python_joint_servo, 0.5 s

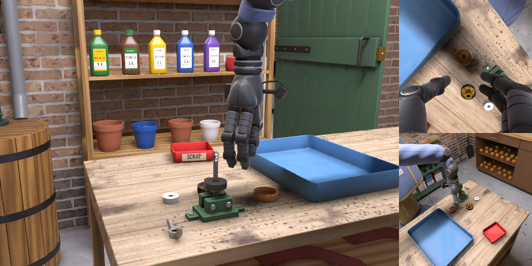R joints 131 27 -125 113 -63 27 62, 696 -115 102, 0 0 -100, -33 94 0, 64, tips 0 -44 176, 15 42 178, -15 42 178. Torso joints 456. Camera 177 543 352, 69 -68 -24, -70 -71 0
arm.servo_j([2.294, 0.472, -2.181, 1.980, -1.100, 0.480, 1.088])
arm.gripper.move(0.064)
arm.move_thumb(0.000, -0.044, 0.176)
arm.move_index(0.015, 0.042, 0.178)
arm.move_middle(-0.015, 0.042, 0.178)
torso.move(0.456)

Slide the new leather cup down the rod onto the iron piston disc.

arm.servo_j([2.301, 0.526, -2.210, 2.092, -1.069, 0.430, 0.782])
